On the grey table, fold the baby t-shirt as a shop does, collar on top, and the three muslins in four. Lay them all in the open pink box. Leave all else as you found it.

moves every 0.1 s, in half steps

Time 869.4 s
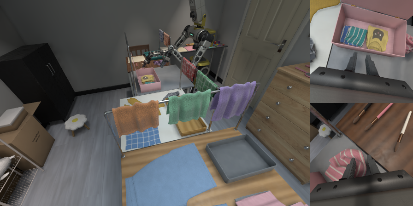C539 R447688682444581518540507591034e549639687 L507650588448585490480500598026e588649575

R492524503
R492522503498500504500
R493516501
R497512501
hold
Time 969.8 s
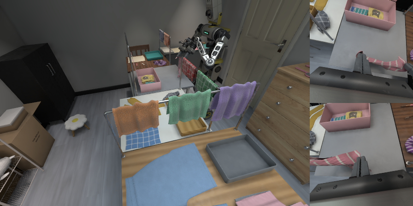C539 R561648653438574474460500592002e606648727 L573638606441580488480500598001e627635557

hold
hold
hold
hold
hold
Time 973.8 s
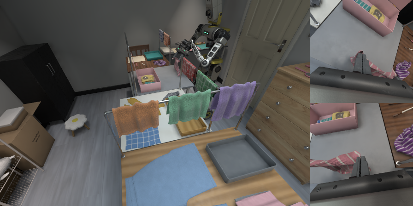C539 R552657670437575479468500595002e613645742 L561648622442580488455481587001e622642575

R474514498 L462508496496508498500
R477512497501504498500 L465506494495508497500
R481508497501504498500 L475506496496506498500
R489504499 L484504496498504499500
R496502500
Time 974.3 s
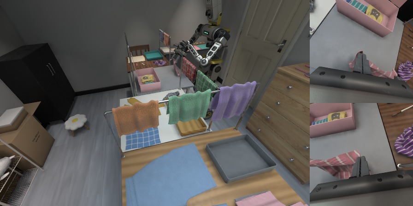C539 R546660669437576481471500596002e611645739 L553650620443581489460484590001e619639574

hold
R500500500 L500500500
L500500500
hold
R494502499500502500500 L491500500498502499500
R486504497 L480504499
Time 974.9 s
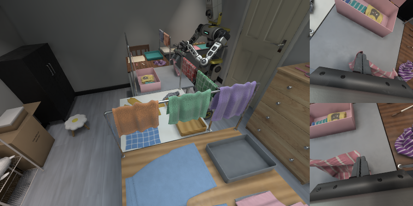C539 R545660669437575482472500596002e611645739 L552650620443581489461485591001e619639574

R474510498501502498500 L464510495496504498500
R465516498501504498500 L454512494496506496500
R460518495501504498500 L447516493496508496500
R461520494501504498500 L448520492496508496500
R461522494 L449522490496508496500
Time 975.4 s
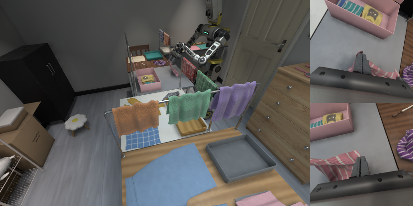C539 R535665667438577484475500597002e607645734 L538654618446583489466491594001e614635575

R462526494501504498500 L451524491497508496500
R462528494501504498500 L453528492497506496500
R463528493500504500500 L454532490497506496500
R465530494500504500500 L455534491497506496500
R469528495501504498500 L462534492497506496500
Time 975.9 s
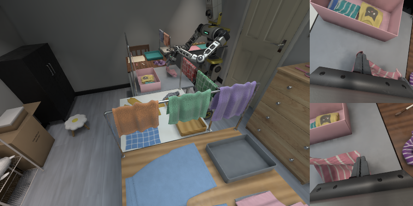C539 R525673665438578487479500598002e603646728 L526663616449585490472494596001e610632579

R477522497 L472528493497504496500
R486514497500502500500 L482518495
R494506499 L492508498
hold
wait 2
B501500500
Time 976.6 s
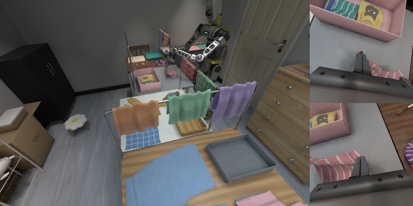C539 R522675665438578487480500598002e602646726 L522666615450586490473495596001e609631581

R504500502 L503500499e499496493 B502500500
R508500502 L509502500 B504500500
R513500502e504500511 L513500502 B506500500
R518502505 L516500504 B509500500
R520502505 L521500504 B511500500
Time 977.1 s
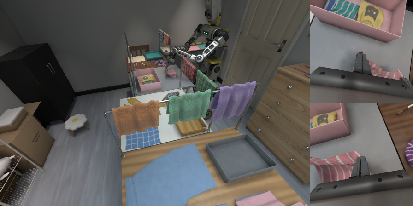C539 R522675665438578487480500598002e601646727 L522666615449586490473495596001e607632578

R524502505 L524502505 B512500500
R527500505 L527500505 B513500500
R529500506 L529500506 B515500500
R528502507 L529500506 B515500500
R528502507 L527500505 B515500500
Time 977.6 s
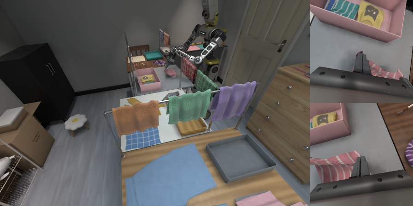C539 R522675665438578487480500598002e598647729 L522666615449586490473495596001e603635575

R530500506 L529500504 B515500500
R529500506 L527500505 B514500500
R524500505 L524502505 B512500500
R521500506 L522500505 B511500500
R518500505 L519498503 B509500500
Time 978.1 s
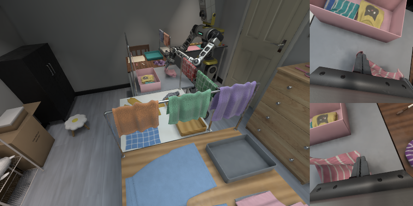C539 R522675665438578487480500598002e595648731 L522666615449586490473495596001e599638572

R513500502 L513500500 B507500500
R510500503 L509502500 B505500500
L506500501
L502500501
hold
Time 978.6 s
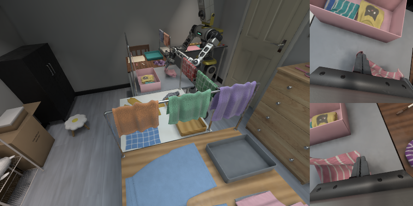C539 R522675665438578487480500598002e594648731 L522666615450586490473495596001e598638571

hold
R500500500
hold
hold
R496504500 L494506499
R489508499 L487512498498500499500
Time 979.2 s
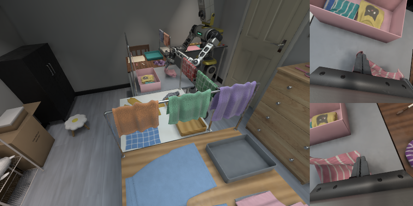C539 R522676665438578487480500598002e594648731 L521667615450586490473495596001e598638571

R480516499 L479522498498502499500
R473522500499500502500 L470532498499504497500
R469526500 L465540498497504496500
R468526502501500503500 L464542500496504498500
R469526504501500503500 L463542502496506500500
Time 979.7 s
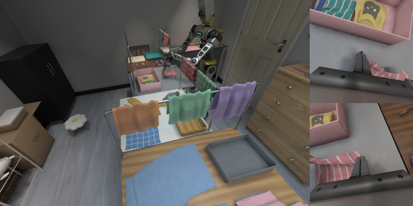C539 R514682665437577487480500598002e592648729 L513677615451587489476498597001e595637575

R469524504500500504500 L464542504497508501500
R469524509 L466542505498510499500
R469524513498500504500 L467544508498512499500
R470524516497500505500 L468546511497512501500
R471524517499500506500 L470546511499510502500
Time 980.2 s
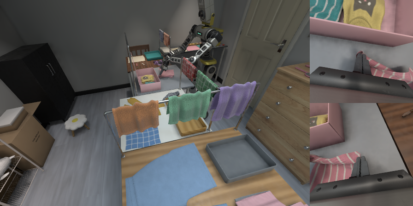C539 R505689667434574486480500598002e591648728 L503690617451587493486500599001e591636582

R481526515 L477542511500508500500
R492528512 L487536507
R501526507 L496524503
R507520504 L502512501
R507512504
